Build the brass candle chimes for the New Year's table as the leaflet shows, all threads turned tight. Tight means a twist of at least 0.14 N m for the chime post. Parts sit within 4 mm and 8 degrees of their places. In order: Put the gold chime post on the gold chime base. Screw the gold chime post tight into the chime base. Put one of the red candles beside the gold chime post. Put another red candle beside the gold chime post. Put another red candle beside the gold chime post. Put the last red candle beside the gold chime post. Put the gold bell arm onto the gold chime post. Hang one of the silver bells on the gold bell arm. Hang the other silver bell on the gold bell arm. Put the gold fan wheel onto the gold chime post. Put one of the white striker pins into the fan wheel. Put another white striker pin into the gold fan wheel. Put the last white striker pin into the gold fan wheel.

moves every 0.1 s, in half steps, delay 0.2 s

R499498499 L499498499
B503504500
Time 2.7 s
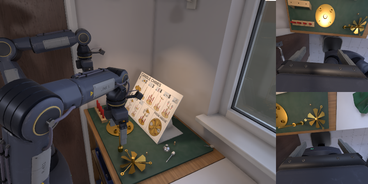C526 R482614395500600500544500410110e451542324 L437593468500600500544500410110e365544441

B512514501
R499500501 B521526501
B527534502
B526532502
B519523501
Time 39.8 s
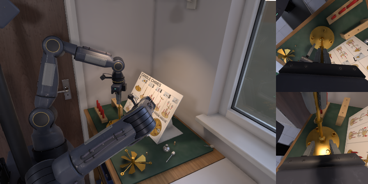C526 R481655478445571544562500578050e502588379 L474630483500600500522500597008e401547470

L499498499500588500500
L499498499500610500500
L499498499500614500500
L500498497500614500500
L500498497500612500500
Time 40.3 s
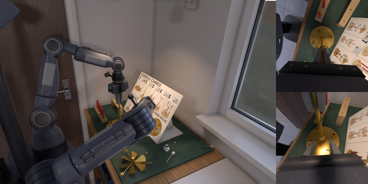C526 R481655478445571544562500578050e502588379 L474630483500600500576500565008e400547471

L499498499500612500500
L497498497500612500500
L497498497500614500500
L497498497500614500500e499510518
L497500497500612500500
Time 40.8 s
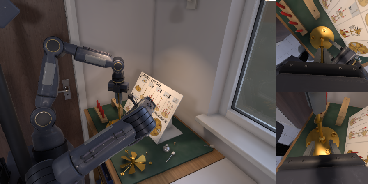C526 R481655478445571544562500578050e502588379 L475630483500600500598500479008e400548474

L497500497500612500500
L497500497500614500500
L496500499500612500500
L496500499500614500500
L496500499500616500500
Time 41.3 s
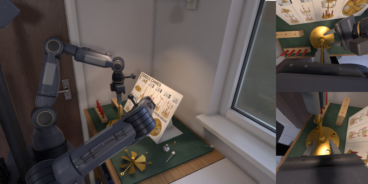C526 R481655478445571544562500578050e502588379 L475630483500600500522500402008e399550478

L496500499500612500500
L497500500501614501500
L497500500501612501500e500514520
L497500500500612500500
L497500500500612500500
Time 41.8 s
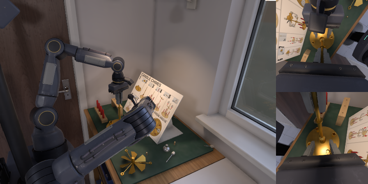C526 R481655478445571544562500578050e502588379 L475630483500600500426500433008e398552481

L497500500500614500500
L497500500500614500500
L497500500500612500500
L499500501500612500500e501516524
L499500501500614500500
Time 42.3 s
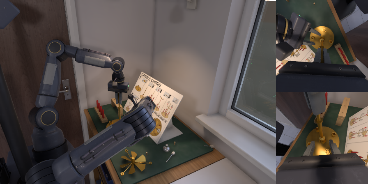C526 R481655478445571544562500578050e502588379 L475630483500600500404500528008e398555485

L499500501500614500500
L500500500500606500500
L500500500500566500500
hold
hold
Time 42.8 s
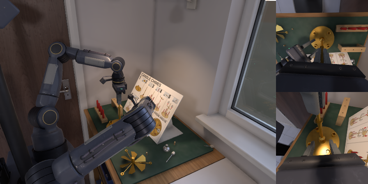C526 R481655478445571544562500578050e502588379 L474630483500600500464500593008e397559490

hold
L499498499500500500500
hold
hold
hold
L499498499500500500500
hold
hold
hold
L499498499500500500512
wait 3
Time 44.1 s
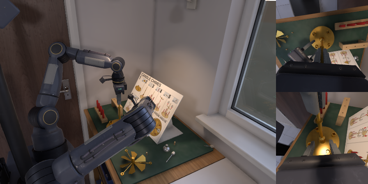C526 R481655478445571544562500578050e502588379 L474630483500600500476500597008e397559491

hold
hold
L499498496500490500500
L500500497500452500500
L500500497501416499500
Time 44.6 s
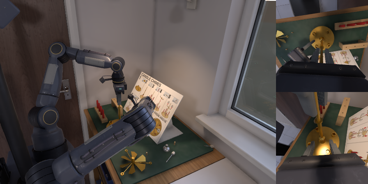C526 R481655478445571544562500578050e502588379 L474630483500600500475500597020e397559491

L499498499501400499500
L499498499500398500500
L499498499500398500500
L500498497500398500500
L499498496500396500500
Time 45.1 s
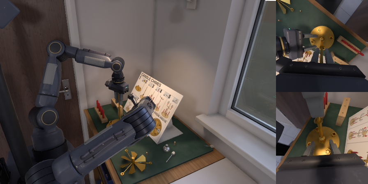C526 R481655478445571544562500578050e502588379 L474630483500600500414500551020e398556487

L499498499500398500500
L499498499500396500500
L499498499500396500500
L499498496500398500500e504496493
L499498499500398500500
